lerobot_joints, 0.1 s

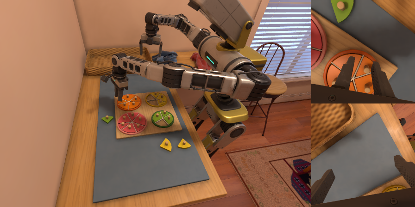R joints 123 86 -107 124 -79 103 -30, 318 -360 1026, 0 0 -100, -93 37 0, 110. L joints 93 -16 -104 38 -85 81 -105, 547 -83 923, 14 5 -99, 35 -94 0, 31. Torso joints 397. Base. Camera 531 640 1497, -19 -73 -66, -97 22 4
{"right_j1.pos": 123.5, "right_j2.pos": 86.2, "right_j3.pos": -106.7, "right_j4.pos": 123.6, "right_j5.pos": -78.9, "right_j6.pos": 102.6, "right_j7.pos": -29.8, "right_grip.pos": 100, "left_j1.pos": 92.8, "left_j2.pos": -15.7, "left_j3.pos": -103.8, "left_j4.pos": 38.5, "left_j5.pos": -85.0, "left_j6.pos": 80.9, "left_j7.pos": -105.3, "left_grip.pos": 29, "t1.pos": 397.2, "forward.pos": 0.0, "left.pos": 0.0, "turn_left.pos": 0.0}

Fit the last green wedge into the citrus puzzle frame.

{"right_j1.pos": 123.5, "right_j2.pos": 86.2, "right_j3.pos": -106.7, "right_j4.pos": 123.6, "right_j5.pos": -78.9, "right_j6.pos": 102.6, "right_j7.pos": -29.8, "right_grip.pos": 100, "left_j1.pos": 93.2, "left_j2.pos": -11.7, "left_j3.pos": -104.7, "left_j4.pos": 39.4, "left_j5.pos": -86.3, "left_j6.pos": 79.8, "left_j7.pos": -107.2, "left_grip.pos": 29, "t1.pos": 397.2, "forward.pos": -0.2, "left.pos": 0.0, "turn_left.pos": 0.0}
